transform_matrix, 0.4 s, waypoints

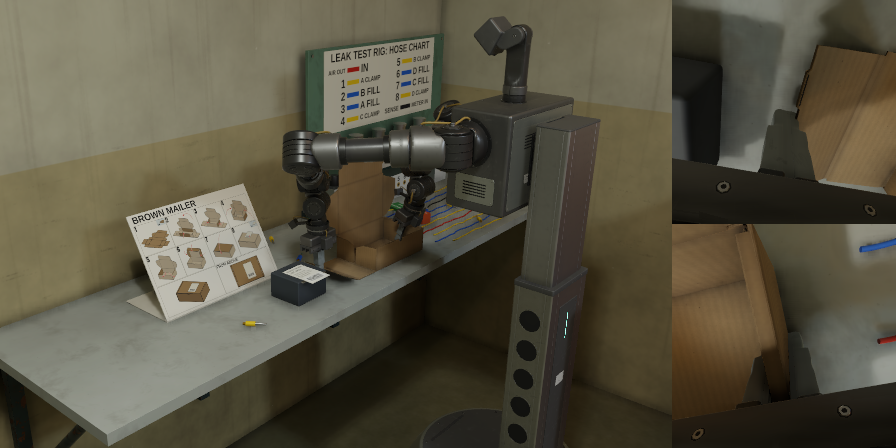R 487 -105 824, 37 0 -93, 1 -100 1, 9. L 481 302 838, 0 -6 -100, 1 -100 6, 0. Base. Camera -910 1781 1721, 63 -70 -34, -74 -67 1
right matrix: 0.927 0.010 0.375 0.487 0.012 -1.000 -0.002 -0.105 0.375 0.006 -0.927 0.824; gripper: 0.009
left matrix: 1.000 0.008 0.002 0.481 0.008 -0.998 -0.059 0.302 0.002 0.059 -0.998 0.838; gripper: 0.000
base: 0.000 0.000 0.000

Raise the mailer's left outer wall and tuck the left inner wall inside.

right matrix: 0.908 0.009 0.420 0.492 0.011 -1.000 -0.002 -0.105 0.420 0.006 -0.908 0.811
left matrix: 1.000 0.005 0.021 0.484 0.011 -0.946 -0.323 0.268 0.018 0.323 -0.946 0.864
base: 0.000 0.000 -0.001
